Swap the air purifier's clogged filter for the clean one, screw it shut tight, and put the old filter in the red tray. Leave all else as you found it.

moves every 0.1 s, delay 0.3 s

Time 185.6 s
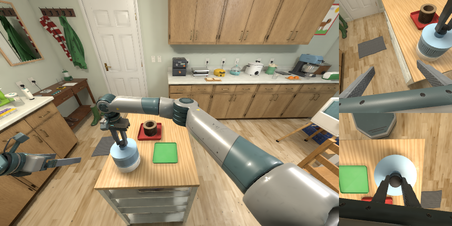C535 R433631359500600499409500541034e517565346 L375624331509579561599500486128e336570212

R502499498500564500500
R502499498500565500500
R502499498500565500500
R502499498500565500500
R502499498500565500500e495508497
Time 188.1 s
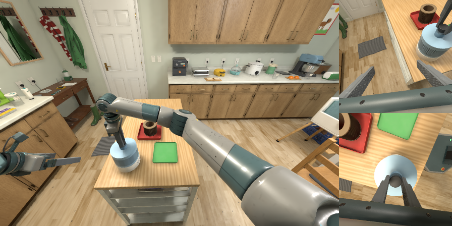C535 R433630359501600500521500402034e515577343 L375623331509579561599500486128e336570212

R501499499500460501500
R502499499500449501500
R502499500500441500500
R502498500500437500500
R501498499500435500500
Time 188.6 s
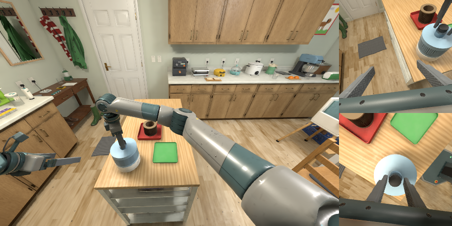C535 R433630358500600500562500421048e516575344 L376623332509579561599500486128e336570212

R501499499500435501500
R501499499500434500500
R502499500500435500500e499495500
R501499499500435500500
R502499499500435500500
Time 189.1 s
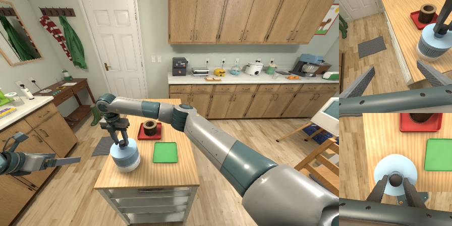C535 R433630359500600500600500508048e516571345 L375623332509579561599500486128e336570212

R501499499500434501500
R501498499500434501500
R501499499500435500500
R502499499500435500500
R501499499500435500500
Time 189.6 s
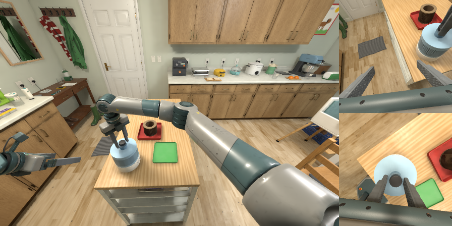C535 R433631359500600500546500589048e517569346 L375624332509579561599500486128e336570212

R501499499500435500500
R501498499500435500500
R502498499500434500500
R502499499500434500500e497500499
R502499499500435500500
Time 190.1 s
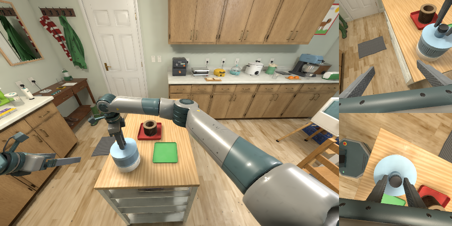C535 R432631359500600500450500587048e517566346 L375624332509579561599500486128e336570212

R501499499500435500500
R501499499500435500500
R501499499500434500500
R502499499500435500500
R502499499500436499500
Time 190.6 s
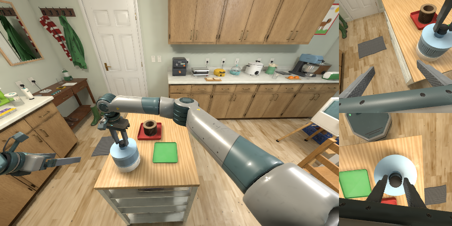C535 R433630359500600500400500504048e517564346 L375623332509579561599500486128e336570212

R502499499500445500500
R501498499500456500500
R502498499500474500500
hold
hold
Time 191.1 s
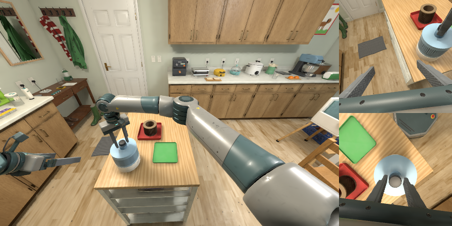C535 R433630359500600499434500424048e517563346 L375623332509579561599500486128e336570212

R501499499
hold
R501499499500500500460
R501499499500500500460
R501499498500500501465
hold
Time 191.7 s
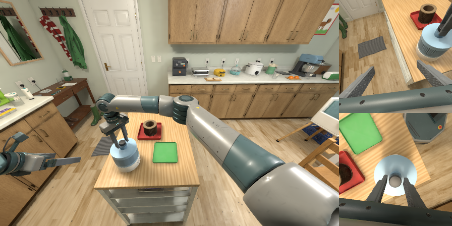C535 R433630359501600499443500418047e517562346 L375623332509579561599500486128e336570212

R501499498500501500500
R501499498500507500500
R501499498500516500500
R501499498500528500500
R501499498500539500500
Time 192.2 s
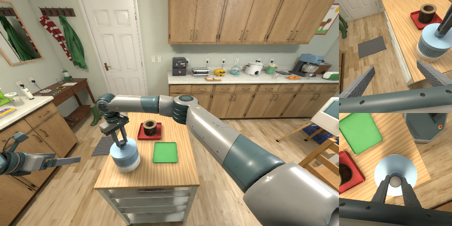C535 R433630359500600500442500419035e517562346 L375623331509579561599500486128e336570212

R501499498500550500500
R501499498500558500500e498507498
R501499498500563500500
R501499498500565500500
R501499498500566500500
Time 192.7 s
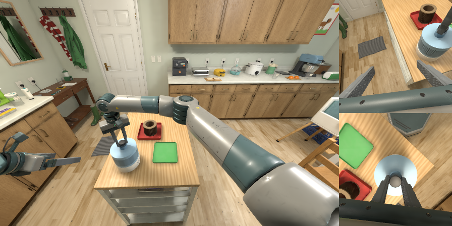C535 R433630358500600500409500459035e517563346 L375623331509579561599500486128e336570212

R501499498500566500500
R501499498500565500500
R502499498500565500500
R502499498500565500500
R502499498500566500500
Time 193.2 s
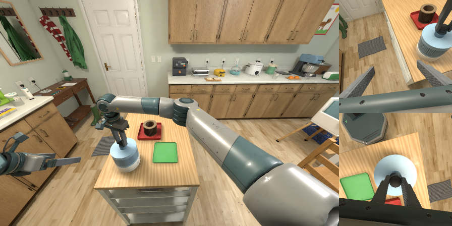C535 R432631358500600499415500553035e517565346 L375624331509579561599500486128e336570212

R502499498500566500500e496508498
R502499498500566500500
R502499498500565500500
R502499498500565500500
R502499498500565500500
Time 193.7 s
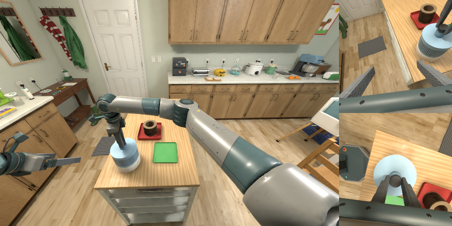C535 R433630359500600500499500600035e517567346 L376623331509579561599500486128e336570212

R502499498500565500500
R502499498500565500500e495511496
R502499498500565500500
R502499498500561500500
R502499498500556500500
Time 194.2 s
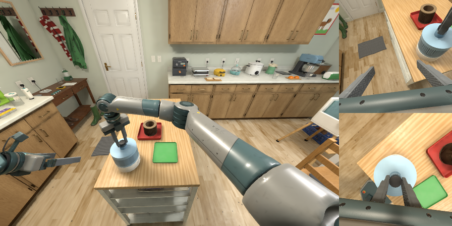C535 R433630359500600500583500556035e517570345 L376623331509579561599500486128e336569212

R501499498500549500500
R501499498500544500500
R501499498500538500500
R501499498500533500500
R502499499500528500500
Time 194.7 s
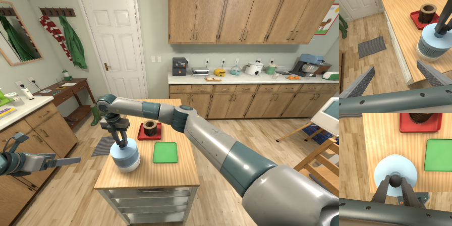C535 R433631359500600500595500469035e516574345 L375624331509579561599500486128e336570212

R502499500500523500500
R502500499500519500500
R502500499500515500500
R502500499500510500500
R502500499500506500500
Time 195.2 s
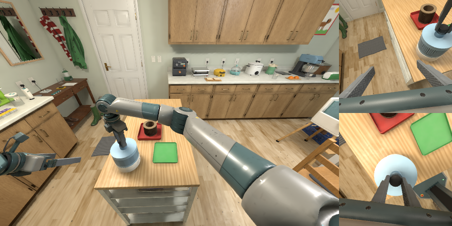C535 R432631358500600500578500437034e516575344 L376624332509579561599500486128e336570212

hold
hold
hold
R503499499500502500540
R503499500500502500540
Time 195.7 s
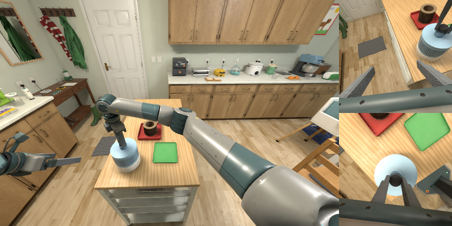C535 R432631358500600500571500430034e516575344 L376624332509579561599500486128e336570212

R502499500500502500540
R501499499500501500540
R501499499500500500540
R501499499500500500520
hold
hold
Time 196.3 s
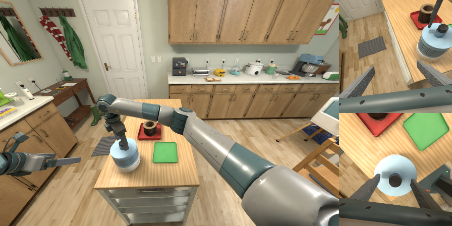C535 R433631359500600500570500429116e515575344 L375624332509579561599500486128e336570212

R502492499
R502481498
R504470496502499501500e504477505
R509465492504496503500e514473510
R515469488507492505500
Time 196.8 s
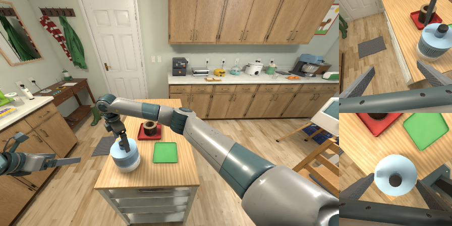C535 R433629359501600500570500429128e515574344 L375624332509579561599500486128e336570212

R521477484510489506500
R524485481511487508500
R525488479512486508500
R525489478512486508500
R525488478512486508500
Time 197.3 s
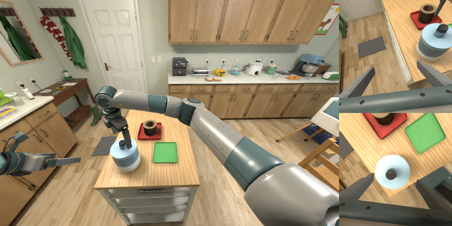C535 R439617354492599512578513438128e527567350 L376623332509579561599500486128e336570212

R524488478512486508500
R524488478512486508500
R524489478512486508500
R524489478512487508500
R521490480510489507500
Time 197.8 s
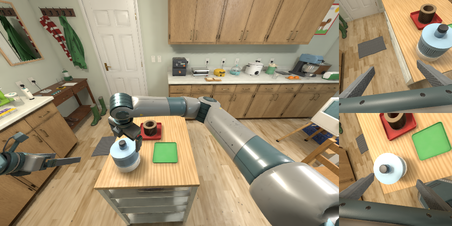C535 R449612344475593527585534461128e543567353 L375624332509579561599500486128e336570212

R517491484508491505500
R511494490505494503500
R506497495
hold
hold
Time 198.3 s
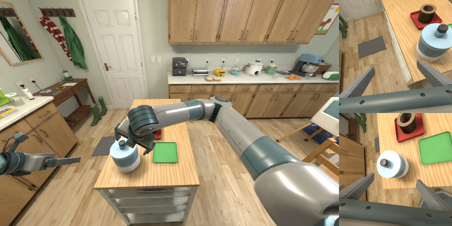C535 R457608337461585536586548482128e554568354 L375623332509579561599500486128e336570212

hold
hold
hold
hold
R502499500
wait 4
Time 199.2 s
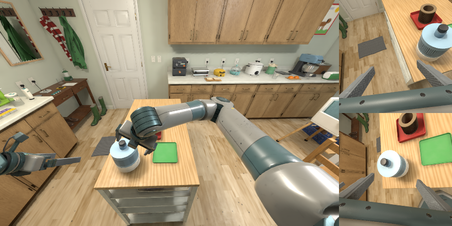C535 R457608337461585536586548482128e555568354 L375624332509579561599500486128e336570212

hold
hold
hold
hold
hold
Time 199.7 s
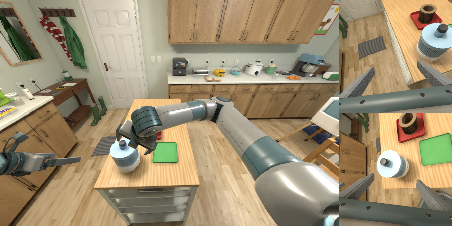C535 R457608337461585536586548482128e555568354 L375624332509579561599500486128e336570212

hold
hold
hold
hold
hold
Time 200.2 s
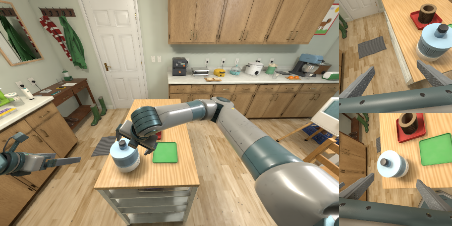C535 R457608337461585536586548482128e555568354 L375624332509579561599500486128e336570212

done
